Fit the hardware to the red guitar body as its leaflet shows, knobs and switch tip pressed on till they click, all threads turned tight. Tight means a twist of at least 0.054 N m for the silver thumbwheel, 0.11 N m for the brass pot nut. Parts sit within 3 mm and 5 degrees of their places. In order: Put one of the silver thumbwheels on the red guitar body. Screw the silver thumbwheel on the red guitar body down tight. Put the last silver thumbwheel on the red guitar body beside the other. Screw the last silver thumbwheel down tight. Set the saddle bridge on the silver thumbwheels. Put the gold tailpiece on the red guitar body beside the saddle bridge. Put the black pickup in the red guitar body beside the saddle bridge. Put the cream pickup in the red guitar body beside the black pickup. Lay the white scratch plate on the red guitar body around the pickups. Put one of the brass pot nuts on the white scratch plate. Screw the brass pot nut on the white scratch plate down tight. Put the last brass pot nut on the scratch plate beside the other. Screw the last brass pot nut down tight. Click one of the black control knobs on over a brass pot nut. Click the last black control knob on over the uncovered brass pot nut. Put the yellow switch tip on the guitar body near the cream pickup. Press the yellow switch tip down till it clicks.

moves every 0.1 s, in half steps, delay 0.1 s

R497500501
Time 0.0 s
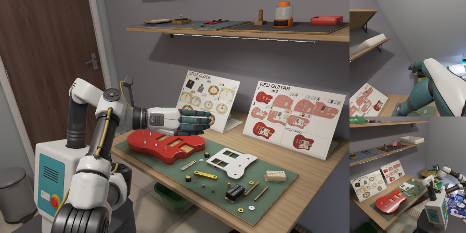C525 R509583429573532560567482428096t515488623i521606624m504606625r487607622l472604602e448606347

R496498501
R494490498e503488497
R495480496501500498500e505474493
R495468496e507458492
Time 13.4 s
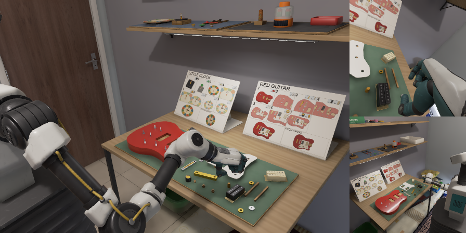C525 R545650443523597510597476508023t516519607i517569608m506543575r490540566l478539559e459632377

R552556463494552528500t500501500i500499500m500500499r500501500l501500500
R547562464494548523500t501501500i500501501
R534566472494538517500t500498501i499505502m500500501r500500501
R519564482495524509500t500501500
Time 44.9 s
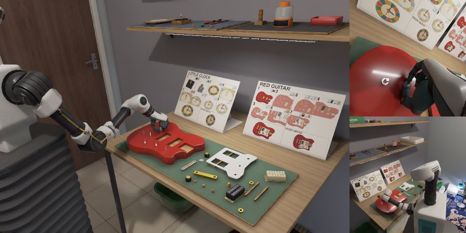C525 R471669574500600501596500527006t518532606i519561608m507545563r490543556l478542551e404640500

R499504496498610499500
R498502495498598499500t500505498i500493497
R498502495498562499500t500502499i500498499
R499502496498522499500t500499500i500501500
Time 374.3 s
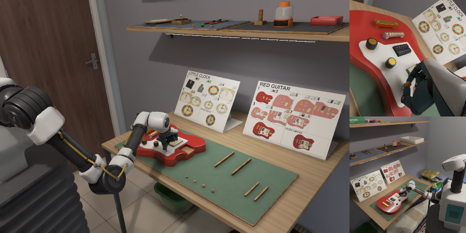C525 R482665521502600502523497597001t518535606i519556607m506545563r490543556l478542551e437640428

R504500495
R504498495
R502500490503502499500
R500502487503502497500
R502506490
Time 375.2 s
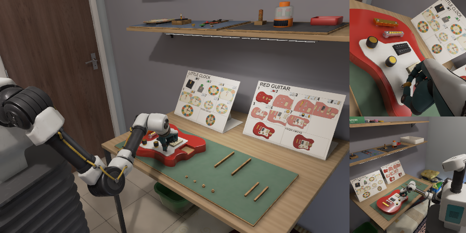C525 R482666520503600504524496597001t518535606i519556607m506545563r490543556l478542551e437641426

R502504494
hold
hold
R502506494500496500500t501512495i502488493l500500501
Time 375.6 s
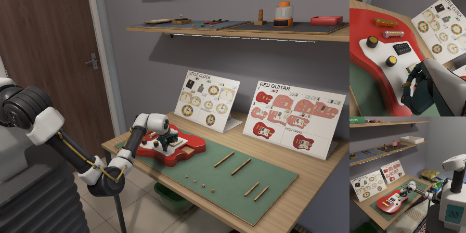C525 R482666520503600504524496597001t518535606i519556607m506545563r490543556l478542551e437641426

R502508494500486500500t502515492i503485490
R501512496500476500500
R501512496500472500500t503516491i501483489
R502512494500474500500t503516492l501500500
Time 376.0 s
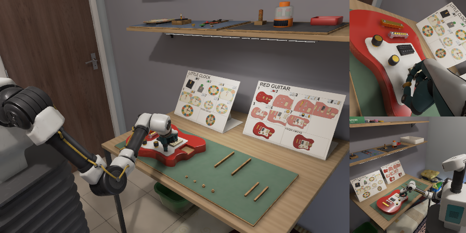C525 R482666520503600504512496599000t517535606i519556608m506545563r490543556l478542551e439640426

R502512494500474500500
R502514494499472502500
R502514494499472502500
R502514494499472502500
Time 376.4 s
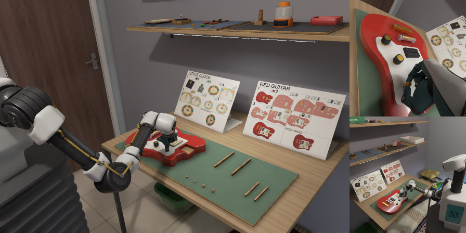C525 R481667521502600504492496600000t517535606i519556608m506545563r490543556l478542551e443637426

R502514494500472500500
R502516494500474500500
R502514494499474502500
R500514494499476502500
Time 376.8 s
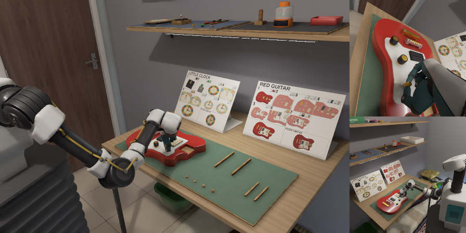C525 R481667521502600505473496596000t517535605i519556608m506545563r490543556l478542551e446635428

hold
hold
R502508494
R504502495t502512494i502487492
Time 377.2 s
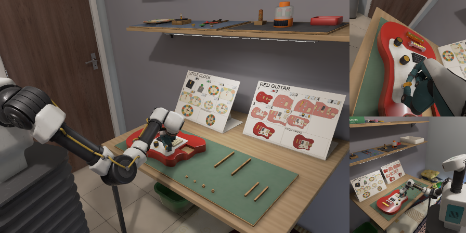C525 R481667521501600505465496594000t517535606i519556608m506545563r490543556l478542551e448633430

R504500495t501504498i501495498
Rt500499500i500501500
Rt500496500i500503500
Rt500496501i500504500
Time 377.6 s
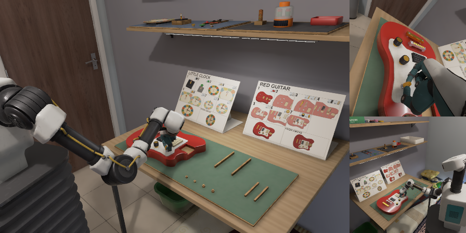C525 R482667521501600505465496594002t518534606i519557608m506545563r490543556l478542551e448633430

Ri500502499
Rt500500499
Rt500501499
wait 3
Ri499502500m500499502r500499502l500499501
R499502497m500499506r500498503l500498503
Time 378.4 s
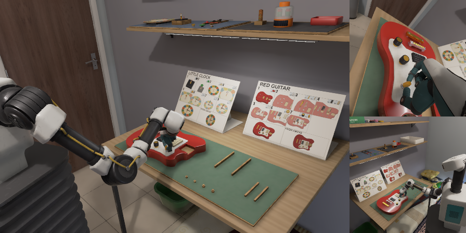C525 R482667521501600505465496594006t518532605i519560607m506545563r490543556l478542551e448633430

Rt500500501m500498507r500498507l501498506
Rm500499507r500500505l500499504
Rm500500505r500499503
R501504496m500501504r500500502l500500502
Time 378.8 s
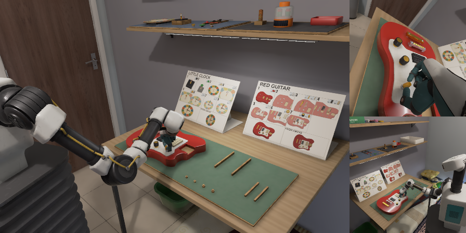C525 R481667521501600505465496594006t518532606i518562607m506543571r490542562l478540556e448633430

R501502496r500500502
R501498496498500499500r500500502
R499494496496500501500r500500502l501500501
R499492496493500502500l501500501
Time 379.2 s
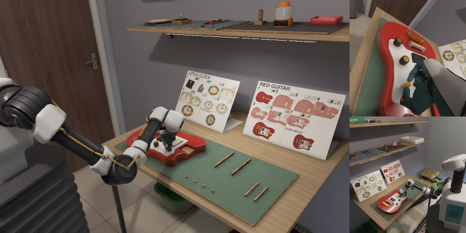C525 R481666521501600503465497594006t518532606i518562607m506544574r490541564l478540558e448633431

R499492496494502500500r500499501
Rr500499501l500499501
R502500494
hold
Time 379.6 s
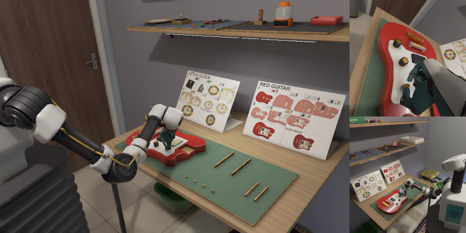C525 R481665521501600500466500594006t518532606i518562607m506544574r490540566l479539559e447633433

Rt500505500i500496501
hold
Ri500495500
Rt500499500i501494500
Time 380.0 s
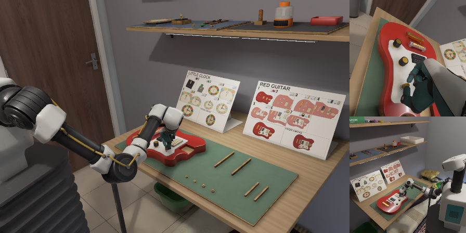C525 R481665521501600500466500594001t518535607i518559608m506544574r490540566l478539559e448633433

Rt500497500i501494500
R501504496t500499499i500498499
Rt501507496i501494495m500500498r500500498l500501498
Rt501512493i502490492m500500497r500500497l501500497
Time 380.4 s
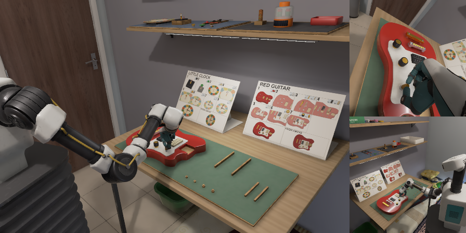C525 R481664521501600500466500594001t518534606i519556608m506544574r490540566l478539559e448633433

Rt501513493i502488492l501501497
Rt501513493i503486492m500500497r500500497l501501497
Rt501514493m500500497r500500497
Rm500500497l500500498
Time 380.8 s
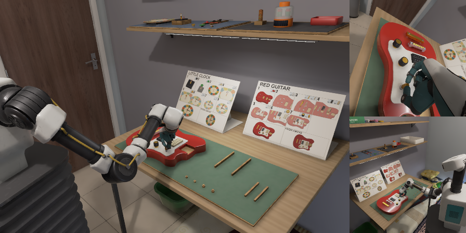C525 R481664521501600500466500594000t518535606i520556608m506544570r490540562l479540556e448633433

Rm500500497r500500497l500500498
R502510494t503518489i504483488m500500497l500500498
R500516494t503519488i504482487m500500497r500501497l500501498
R501520492t503520488i504481487m500500497l500501498
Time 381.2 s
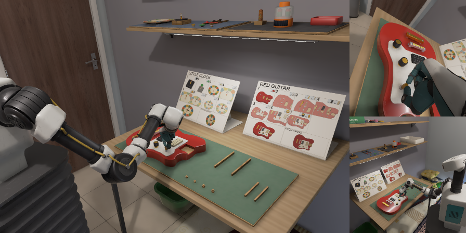C525 R481664521501600500466500594000t517535606i519556608m507544566r490540559l479540553e448633433

R501526492r500501498
R501528492
R499530491m500501498r499501499l500501499
R499528491
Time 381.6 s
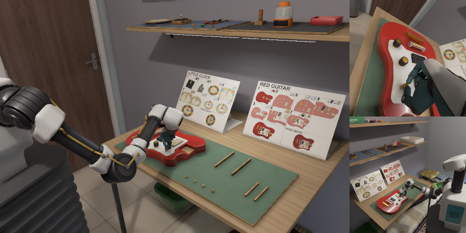C525 R481665521501600501466500594000t517535606i519556608m507544564r490541557l478541552e447633433

R497526490
R497530490r500501499
hold
R498532489
hold
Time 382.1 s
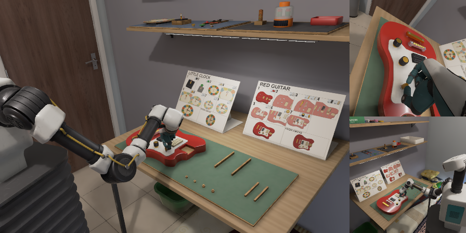C525 R481665521501600501466500594000t517535605i519556608m507545562r490542556l478542551e447633433

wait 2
R501516492
R504504495t502515492i503485491
R504502495t501505497i501494497
R504502495500500500500t500499499i500501499
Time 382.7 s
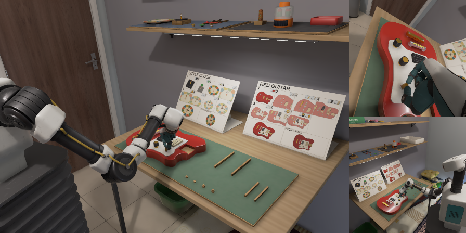C525 R481665521500600500466500594000t517535606i519556608m507545562r490542556l478542551e448633433

Rt500496501i500504500
Rt500494501i499506500
Rt500495501i499508501m500499505r500500503l501498502
Rt500498500m500499506r500499504l501497504
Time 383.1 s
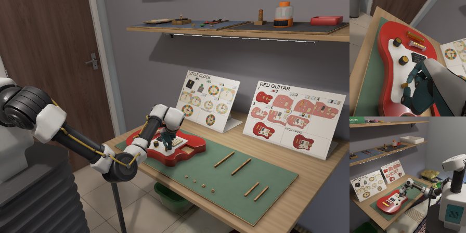C525 R481665521500600499466501594005t517532606i519559608m507545562r490542556l478542551e448633433

Rm500501507r500498507l500499504
R501498496m500500506r500500504l500499503
R501480496m500500505r500500504
R502456494503500499500t500494500i499505499m500499504r500500502l500500502
